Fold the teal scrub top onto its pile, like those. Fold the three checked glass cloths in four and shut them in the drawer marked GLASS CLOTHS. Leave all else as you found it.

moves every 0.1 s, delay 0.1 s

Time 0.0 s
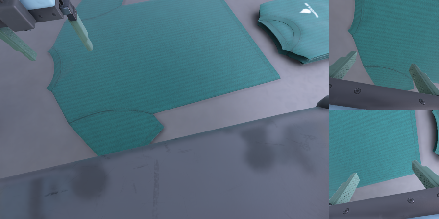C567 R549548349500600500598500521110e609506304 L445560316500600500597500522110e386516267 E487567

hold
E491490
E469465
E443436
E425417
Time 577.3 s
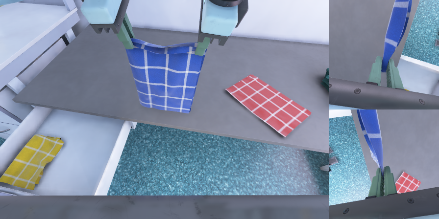C554 R523547334494595531515470594004e595496287 L481547341515595527484529406012e403516295 E500554

B493534512
L500500499 B493535513
B493536513
B492537513
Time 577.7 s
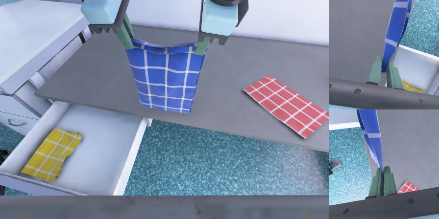C554 R523547334494595531515470594004e597496287 L481547341515595527484529406012e405516296 E500554

B492538514
B492537514
B493536513
B493535513
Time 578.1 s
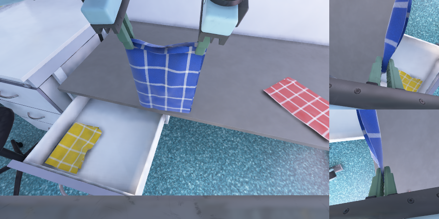C554 R524547334495595531515470594004e597496287 L481547341515595527484529406012e405516296 E500554

B493534512
B494532511
B494529510
B495526510
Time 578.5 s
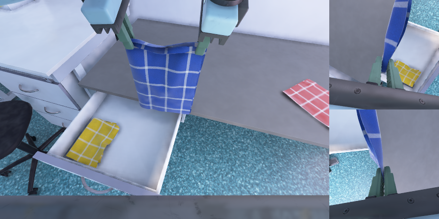C554 R524547334495595531515470594004e597496287 L481547341515595527484529406012e405516296 E500554

B496523509
B496520507
B497516505
B498512504
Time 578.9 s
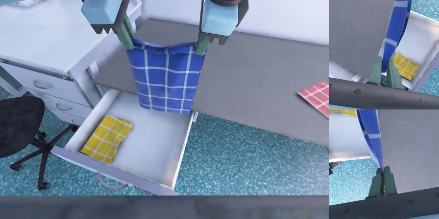C554 R524547334495595531515470594004e597496287 L481547340515595527484529406012e404516295 E500554

B498508503
B499504502
hold
hold
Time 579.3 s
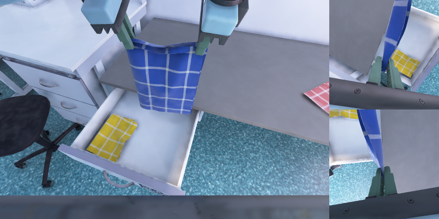C554 R524547334495595531515470594004e597496287 L481547341515595527484529406012e405516296 E500554

hold
hold
hold
hold
